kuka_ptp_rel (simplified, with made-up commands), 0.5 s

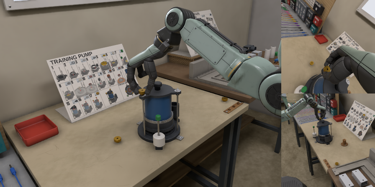R joints -6 -1 119 15 -83 -21, 526 116 207, 0 2 -100, 87 50 1, 18, tips 19 37 148, 31 74 150, 8 74 149, -14 52 67. Torso joints 820. Base. Camera -97 508 516, 78 -48 -40, -54 -84 -6

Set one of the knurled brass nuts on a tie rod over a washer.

PTP_REL {A1 -12.81, A2 -1.04, A3 1.09, A4 -29.06, A5 -1.23, A6 42.38}
GRIP(2.8)
